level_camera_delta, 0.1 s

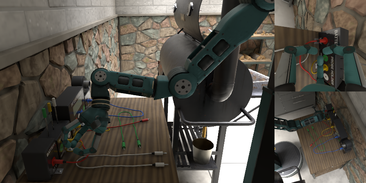R -215 413 555, -63 68 -38, -75 -42 51, 17, tips 0 -17 136, 14 8 137, -15 9 136. Base. Camera 1354, -1 37 93, 100 2 0

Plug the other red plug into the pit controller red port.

R509495523505467507501t500500500i500500500m500500500 B500500500
